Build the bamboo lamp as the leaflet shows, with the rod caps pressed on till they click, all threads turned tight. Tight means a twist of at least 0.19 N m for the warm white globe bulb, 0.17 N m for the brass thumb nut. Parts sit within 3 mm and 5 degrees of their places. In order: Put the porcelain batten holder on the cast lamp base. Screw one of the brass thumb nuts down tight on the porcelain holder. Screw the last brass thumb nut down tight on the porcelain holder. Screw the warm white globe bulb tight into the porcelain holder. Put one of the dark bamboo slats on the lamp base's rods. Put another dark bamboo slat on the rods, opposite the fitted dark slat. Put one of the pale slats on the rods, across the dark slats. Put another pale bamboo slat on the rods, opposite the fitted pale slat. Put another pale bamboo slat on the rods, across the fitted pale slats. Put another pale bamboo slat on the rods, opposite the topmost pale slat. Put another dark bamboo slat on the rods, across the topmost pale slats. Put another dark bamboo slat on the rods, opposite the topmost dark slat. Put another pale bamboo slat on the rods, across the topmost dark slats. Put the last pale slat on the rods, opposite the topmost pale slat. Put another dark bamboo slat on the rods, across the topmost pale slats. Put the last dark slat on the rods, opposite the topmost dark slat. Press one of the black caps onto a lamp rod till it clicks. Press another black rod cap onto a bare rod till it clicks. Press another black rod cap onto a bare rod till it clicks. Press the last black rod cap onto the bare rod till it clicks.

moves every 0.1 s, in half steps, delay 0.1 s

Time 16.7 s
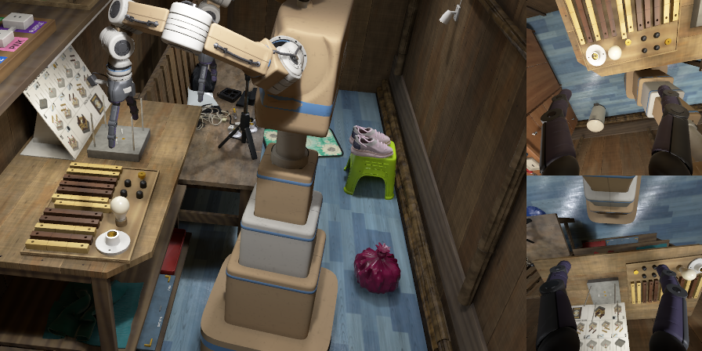C535 R475699650500600500479500402126t500426646i500574647e489619701 L427692568500600500521500598126t500575646i500426647e473610540

R504498502 L504496502
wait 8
Rt500501500i500499500
R504494502t500512500i500488500
R504492502
Rt500510499i500490499
Rt500507499i500490499
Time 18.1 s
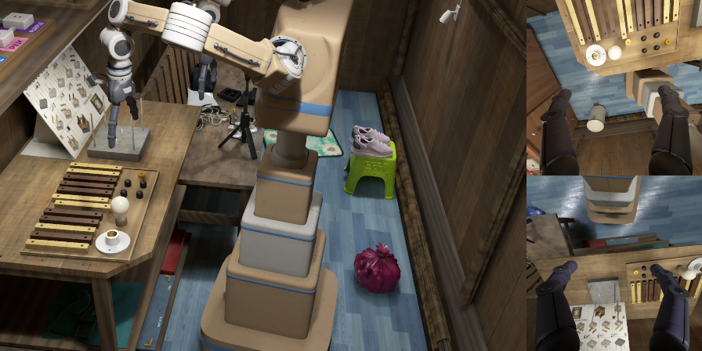C535 R475699650500600500479500402109t500437646i500562647e489619701 L427692568500600500521500598126t500575646i500426647e473610540

Rt500506500i500489500
Rt500505500i500488500
Rt500506500i500488500
Rt500507500i500488500
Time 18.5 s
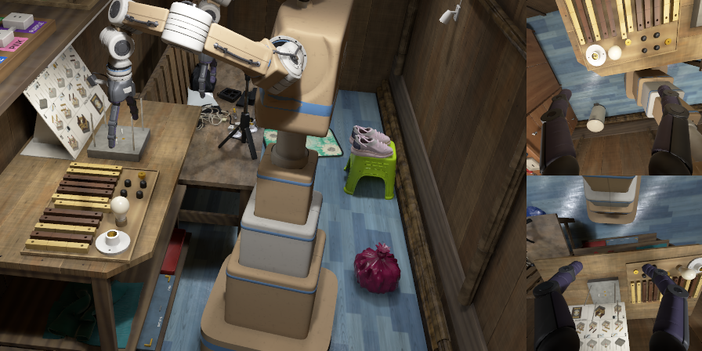C535 R475699650500600500479500402088t500445646i500549647e489619701 L427692568500600500521500598126t500575646i500426647e473610540

R504496502t500508500i500488500
R505496504t500508500i500488500
R505496504t500508500i500495500
Rt500508500i500495500
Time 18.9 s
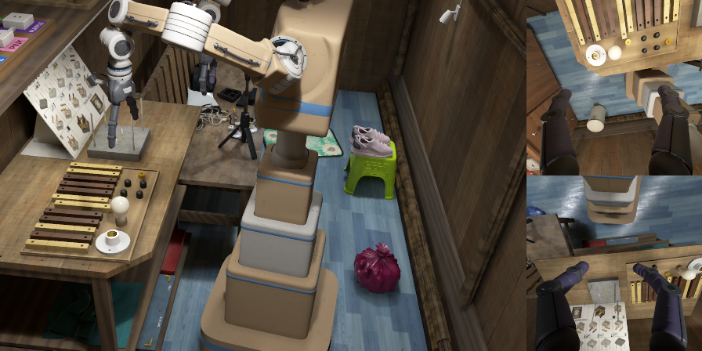C535 R476698650500600500479500402064t500455646i500535647e489618701 L427692568500600500521500598126t500575646i500426647e473610540

Rt500510500
Rt500502500i500495499
R504496502t500509498i500483496
R504488502t500503500i500496500e497500500 L504488502e493500500
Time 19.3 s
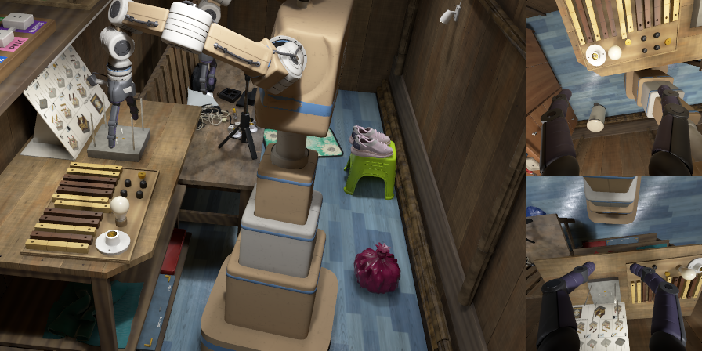C535 R476698650500600500479500402051t500463646i500530646e489618701 L427692568500600500521500598126t500575646i500426647e473610540

R504476502t500513498i500487497e494492499 L504474502e490494497
R504462502t500501501i500509502e496474498 L504460502e490482497
R504450502e500458497 L504450502e490474500
R504442502e503450498 L504442502e491468501
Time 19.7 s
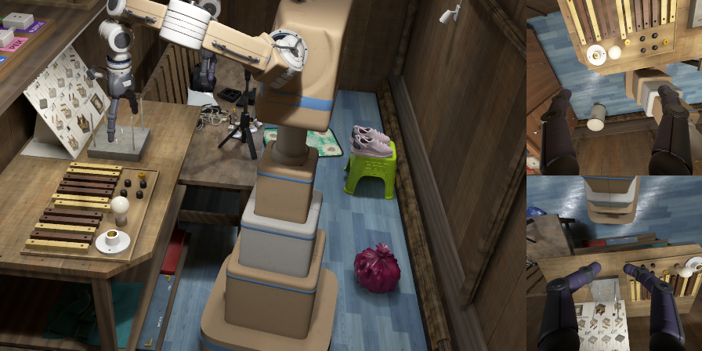C535 R476692650500600500479500402037t500471645i500524646e489616701 L427686568500600500521500598126t500575646i500426647e472608539

R504446502e503452498 L504446502e492464503
R504452502t500499500e500456497 L504452502e495460503
R504454502e500458497 L504454502e496458505
R504456502e500460497 L504454502e496460505
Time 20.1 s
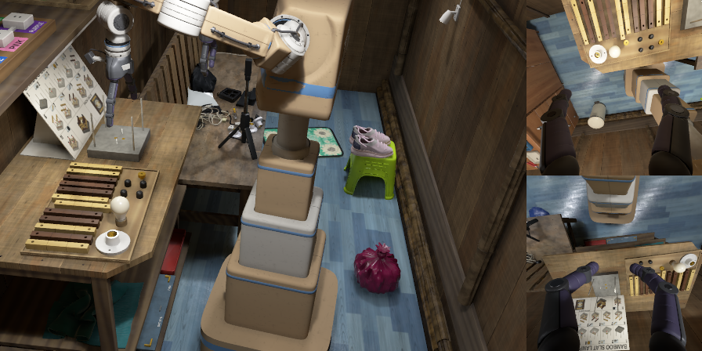C535 R476682650500600500479500402046t500468646i500531647e489605701 L427676568500600500521500598126t500575646i500426647e472601539

R504458502e500460497 L504456502e496460505
R504456502e500458497 L504456502e496460505
R504458502e500460497 L504456502e496460505
R504462502e499464498 L504460502e495464503
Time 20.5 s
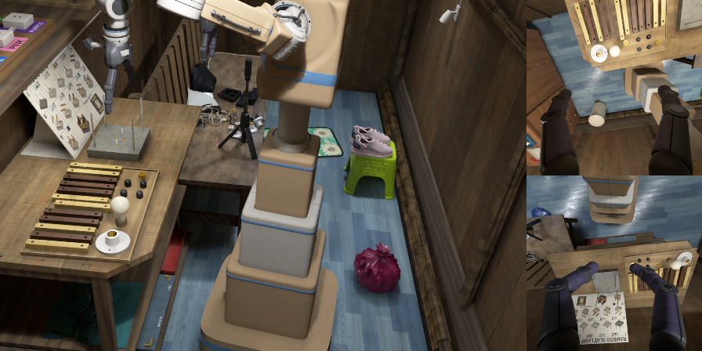C535 R476673650500600500479500402047t500468646i500531647e489596701 L427667568500600500521500598126t500575646i500426647e472592539

R504468502e496466498 L504466502e494464502
R504482502 L504482502e494478502
hold
hold
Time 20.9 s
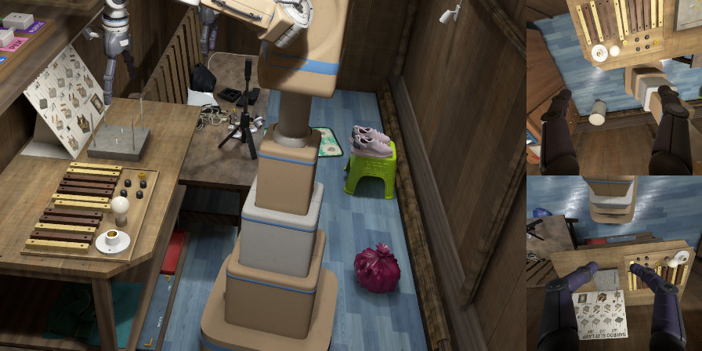C535 R476668650500600500479500402047t500468646i500531647e489590701 L427662568500600500521500598126t500575646i500426647e471584539

hold
hold
hold
R503498500
R503502493496496501500
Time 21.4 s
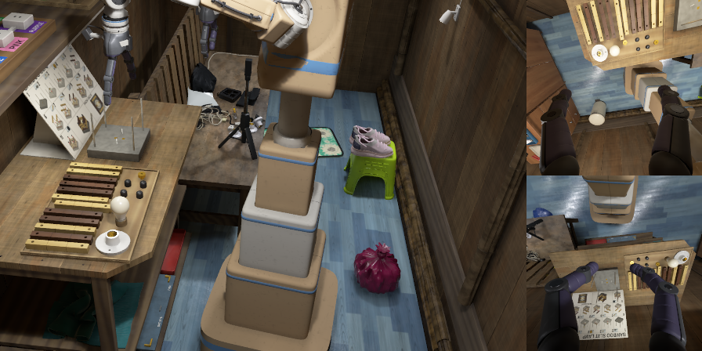C535 R476668650500600500479500402047t500468646i500531647e489590701 L427662568500600500521500598126t500575646i500426647e471585539

R505506479488492501500
R506510467482486503500e489530505
R508514453477482502500e485544506
R508516438471480504500e483556507
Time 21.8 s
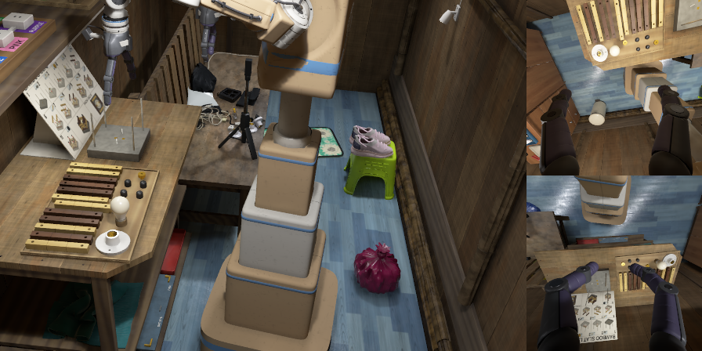C535 R476670644500600491486491401047t500468646i500531647e487593702 L427662568500600500521500598126t500575646i500426647e472585539

R507512424463480507500e484560512
R506506412455480510500e484572516
R505496406449484511500e487584516
R497486406445490512500e491596519
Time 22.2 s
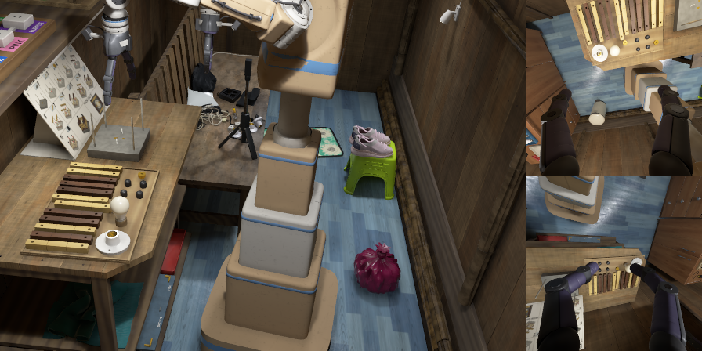C535 R477673627499593464502465407047t500468646i500532647e484605704 L427662568500600500521500598126t500575646i500426647e472585539

R486474407440498516500e498610518
R471462420441510517500e508616519
R453454440444524518500e519620516
R430452466447538518500e530626515
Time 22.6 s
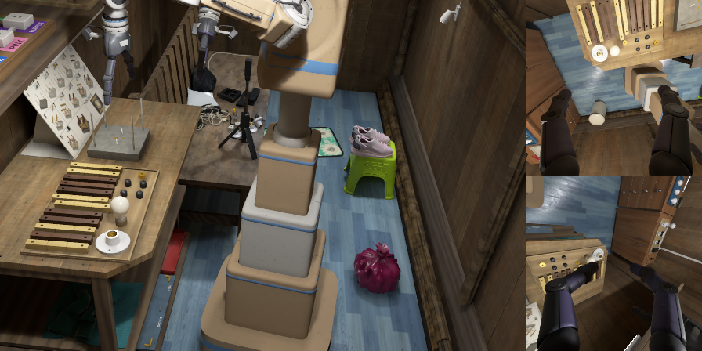C535 R472666607489571431506431428047t500468646i500532647e484626707 L427662568500600500521500598126t500575646i500426647e472584539

R408460502454552515500e544628513
R394482544464562508500e557626511
R390516583477572499500e572622508
R399556621490576490500e584616504
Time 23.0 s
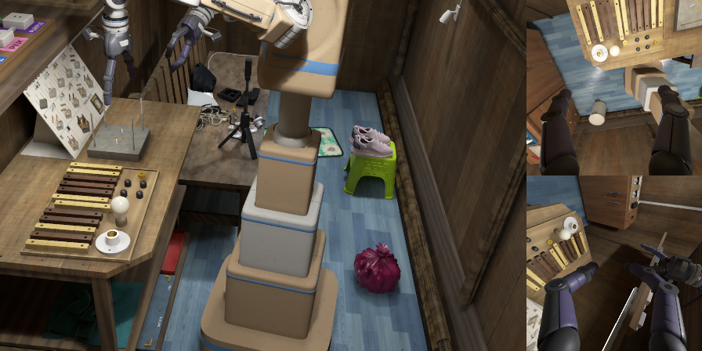C535 R450660610456548424489413451047t500468646i500532647e492651709 L427662568500600500521500598126t500575646i500426647e472585539

R416590655502578479500e593604503
R430614699507586468500e601596507
R451628743506592457500e603580510
R486640775505594448500e600564517
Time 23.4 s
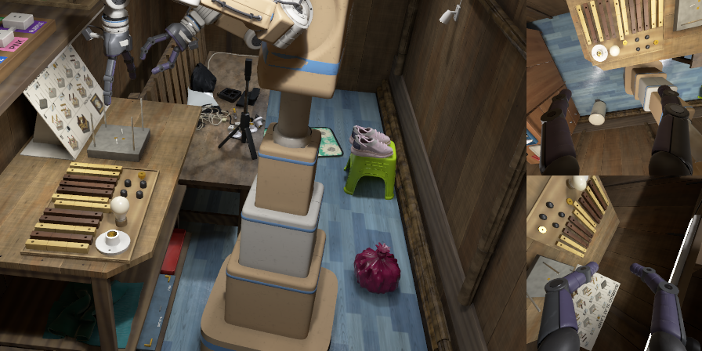C535 R432681645431560458450420468047t500468646i500532647e511674709 L427662568500600500521500598126t500575646i500426647e472585539

R536646776504588443500e592548523
R587650762503580439500e588538531
R627638721503568439500e579528532
R655622684500558441500e575520533
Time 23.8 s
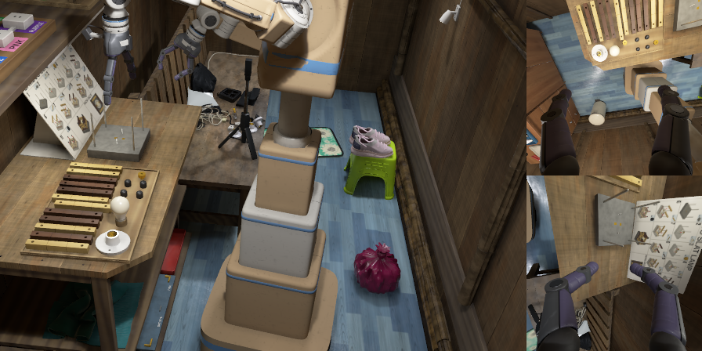C535 R442713701450587495413451508047t500468646i500532647e533686710 L428662568500600500521500598126t500575646i500426647e472585539

R668602653498552445500e572514530
R659576618495542452500e563508524
R641556589494534460500e551504520
R618540563492528469500e542502517
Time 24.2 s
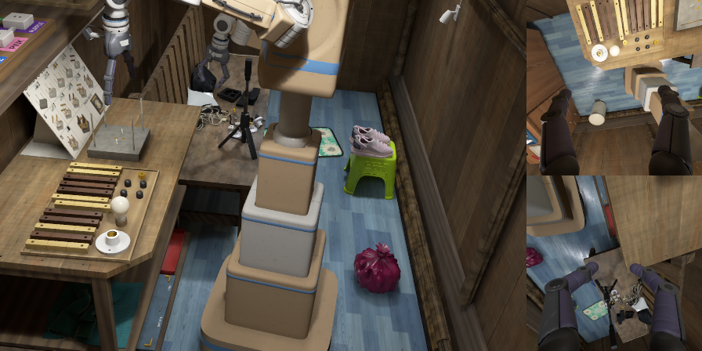C535 R480735732488599502410488542047t500468646i500532647e552689714 L428662568500600500521500598126t500575646i500426647e472585539

R590524544495522476500
R558512527498514484500
R526504513
hold
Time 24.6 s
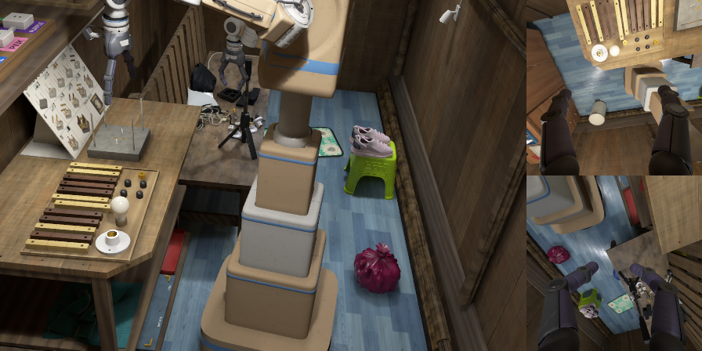C535 R493739738500600500414500551047t500468646i500532647e556689715 L428662568500600500521500598126t500575646i500426647e471585539

hold
hold
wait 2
R500498500
hold
